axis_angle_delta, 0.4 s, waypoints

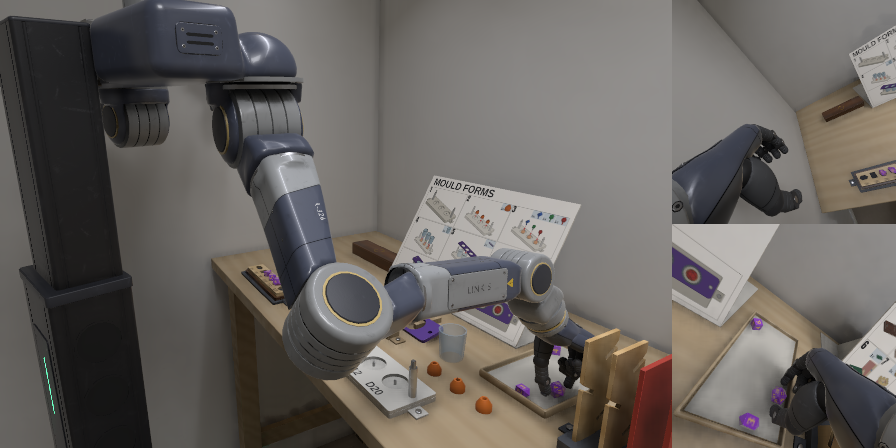R 414 -516 27, 0 0 -100, 93 -37 0, 18, tips 15 23 124, 15 70 125, 6 43 74, -10 40 66, -22 39 60. L 383 378 452, 0 -2 -100, -100 3 0, 54, tips 15 -12 124, 21 -81 126, 4 -82 125, -13 -82 122, -28 -84 109. Base. Camera -291 -759 469, 66 70 -26, 73 -69 -1

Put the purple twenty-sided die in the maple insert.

right position: 0.0 0.0 -0.2; rotation: -0.59 -0.28 0.76 0.1; gripper: 1.3; thumb: 0.0 0.4 0.0; index: 0.0 -0.4 0.0; middle: 0.0 0.0 0.0; ring: 0.0 0.0 0.0; little: 0.0 0.1 0.0
left gripper: 5.5; thumb: 0.0 0.0 0.0; index: 0.0 0.0 0.0; middle: 0.0 -0.1 0.0; ring: 0.0 0.0 0.0
